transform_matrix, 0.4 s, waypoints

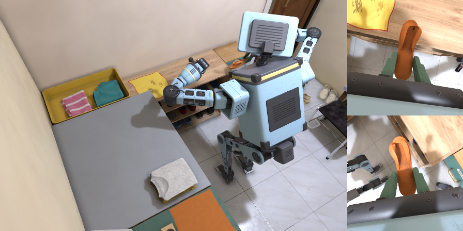R 439 -180 431, 15 42 -90, 94 -34 0, 35. L 476 253 402, 43 1 -90, 0 -100 -1, 35. Base. Camera -636 1046 1754, 52 -31 -80, -47 -88 4
right matrix: 0.304 0.940 0.154 0.439 0.842 -0.341 0.418 -0.180 0.445 0.003 -0.896 0.431; gripper: 0.035
left matrix: 0.902 0.002 0.431 0.476 -0.001 -1.000 0.006 0.253 0.431 -0.006 -0.902 0.402; gripper: 0.035
base: 0.000 0.000 0.000

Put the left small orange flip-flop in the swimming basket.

right matrix: 0.304 0.940 0.154 0.439 0.842 -0.341 0.418 -0.180 0.446 0.003 -0.895 0.432; gripper: 0.026
left matrix: 0.903 -0.024 0.429 0.484 -0.022 -1.000 -0.008 0.373 0.429 -0.002 -0.903 0.498; gripper: 0.026
